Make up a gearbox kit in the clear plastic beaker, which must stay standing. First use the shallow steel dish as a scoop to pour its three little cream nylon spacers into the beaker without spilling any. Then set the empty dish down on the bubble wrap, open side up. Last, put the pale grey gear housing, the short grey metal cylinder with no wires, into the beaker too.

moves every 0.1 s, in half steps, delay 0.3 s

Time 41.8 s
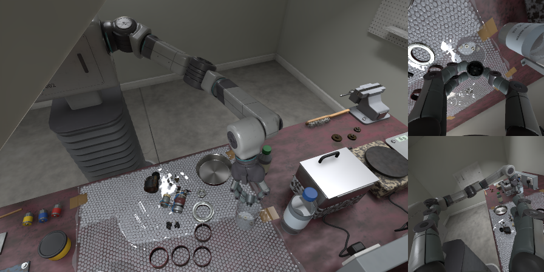C546 R375578361592507538533537413126t500425646i512574647m488574647e266641375 L527659336515597480591478465024t500520645i512479646m488479646e489610438

L497538501
L497532501
L497520501
L497508501t500485495i500514496m500513496
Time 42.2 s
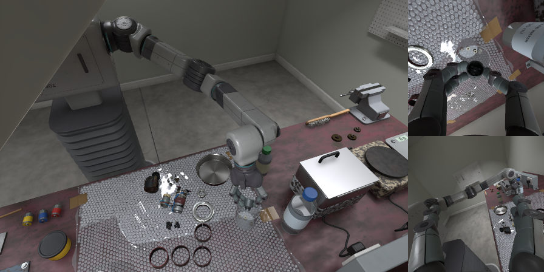C546 R375578361592507538533537413126t500425646i512574647m488574647e266641375 L527667336515597480591478464024t500520645i512479646m488479646e488613438

L499500504t500495499i500505499m500505499
Lt500501500i500499500m500499500
hold
Lt500501499i500498500m500498500
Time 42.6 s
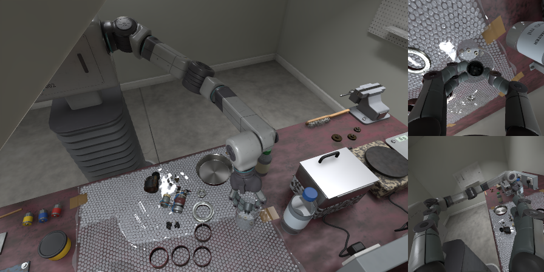C546 R375578361592507538533537413126t500425646i512574647m488574647e266641375 L527671336515597479591478464024t500520645i512479646m488479646e487615438

Lt500502500i500498500m500497500
Lt500504500i500496500m500496500
Lt500503500
Li500496500
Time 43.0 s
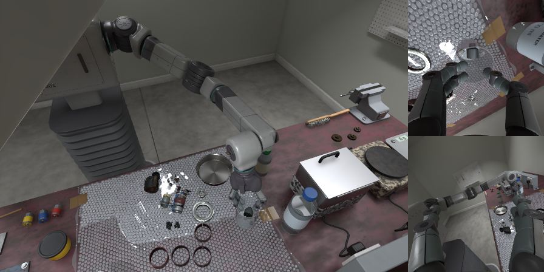C546 R375578361592507538533537413126t500425646i512574647m488574647e266641375 L527671336515597479591478464027t500522645i512478646m488478647e488615438

hold
hold
Li500498500
hold
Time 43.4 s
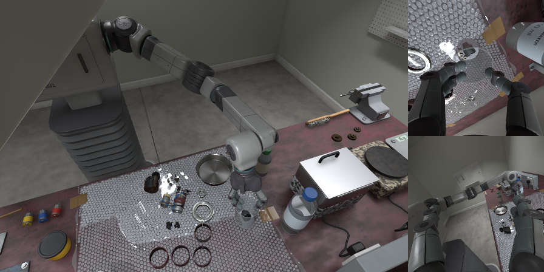C546 R375578361592507538533537413126t500425646i512574647m488574647e266641375 L527671336515597480591478464034t500525645i512474646m488474647e488615438

hold
hold
hold
Li500499500
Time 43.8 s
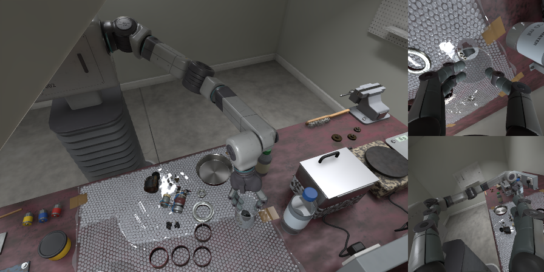C546 R375578361592507538533537413126t500425646i512574647m488574647e266641375 L527671336515597480591478464035t500525645i512473646m488474647e488615438

L497494501i500500501
L497488501i500500501
L495474502501500498500i500501500
L494460506499500497500
L489446513493500495500t500506500i500495500m500495500
L484436522488500492500t500512500i500489500m500489500
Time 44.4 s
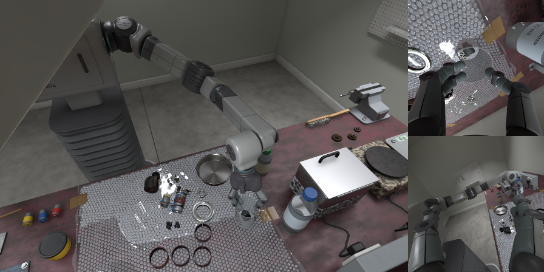C546 R375578361592507538533537413126t500425646i512574647m488574647e266641375 L527671336515597480591478464035t500525645i512473647m488474647e488614438

L476426532483500488500t500517500i500484500m500484500
L470422538480500484500i500488500m500487500
L466426541479500482500
L467436539480500484500
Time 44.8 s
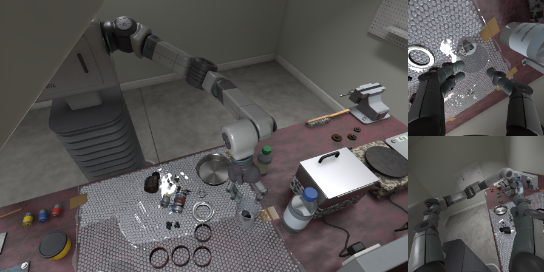C546 R375578361592507538533537413126t500425646i512574647m488574647e266641375 L526661338519595476590473465044t500531645i512469647m488470647e491613444

L472450530485502488500
L483464519490500492500
L490480509493500495500
L494492504
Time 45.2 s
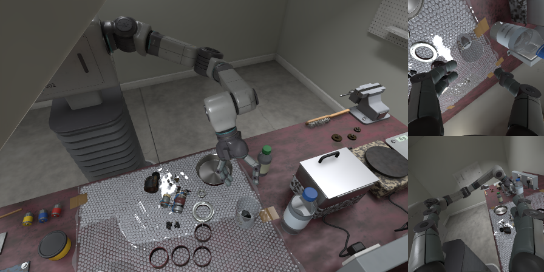C546 R375578361592507538533537413126t500425646i512574647m488574647e266641376 L520646346530587462586458470069t500543645i512458647m488458647e498611461

hold
hold
hold
hold
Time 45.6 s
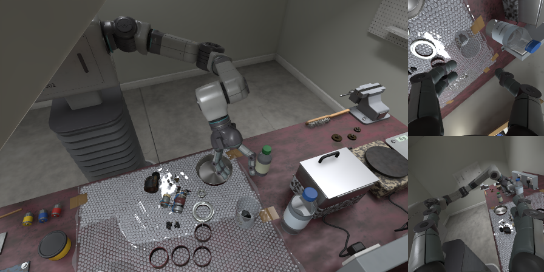C546 R375578361592507538533537413126t500425646i512574647m488574647e266641375 L518641348533584457584453472069t500543645i512458647m488457647e499609466

hold
L497496501
hold
hold
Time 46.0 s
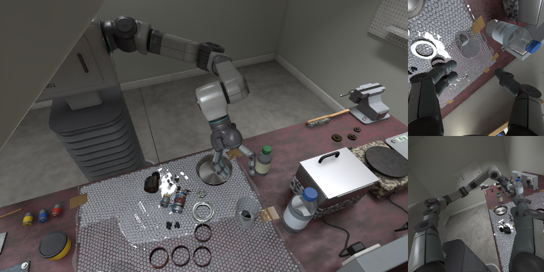C546 R375578361592507538533537413126t500425646i512574647m488574647e266641375 L518642348533584457584453472069t500543645i512458647m488457647e499609466

hold
hold
hold
hold
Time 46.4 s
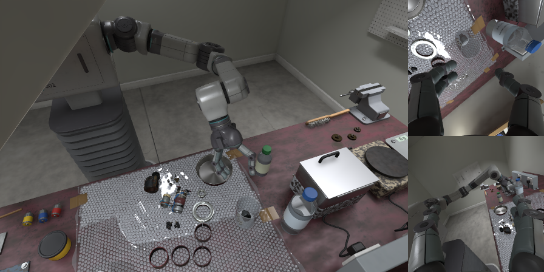C546 R375578361592507538533537413126t500425646i512574647m488574647e266641375 L518642348533584457584453472069t500543645i512458647m488457647e499609466

done
